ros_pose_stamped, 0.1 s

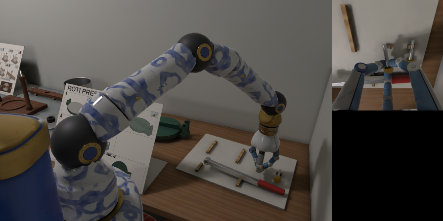R 414 -471 48, 6 -2 -100, -79 -61 -3, 11, tips 0 -11 145, 12 4 144, -15 9 146. Base. Camera -388 -242 640, 89 12 -44, 14 -99 1
pose: {position: {x: 0.4142, y: -0.4707, z: 0.0479}, orientation: {x: -0.897, y: 0.441, z: -0.032, w: 0.003}}
gripper: {position: 0.0114}
thumb: {thumb_x: 0.0000, thumb_y: -0.0112, thumb_z: 0.1447}
index: {index_x: 0.0120, index_y: 0.0039, index_z: 0.1437}
middle: {middle_x: -0.0147, middle_y: 0.0091, middle_z: 0.1458}
base: {forward: 0.0000, left: 0.0000, turn_left: 0.000}

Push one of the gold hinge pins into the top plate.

pose: {position: {x: 0.4142, y: -0.4708, z: 0.0816}, orientation: {x: -0.897, y: 0.441, z: -0.031, w: 0.003}}
gripper: {position: 0.0000}
thumb: {thumb_x: 0.0000, thumb_y: 0.0025, thumb_z: 0.1368}
index: {index_x: -0.0060, index_y: -0.0001, index_z: 0.1337}
middle: {middle_x: 0.0083, middle_y: -0.0058, middle_z: 0.1298}
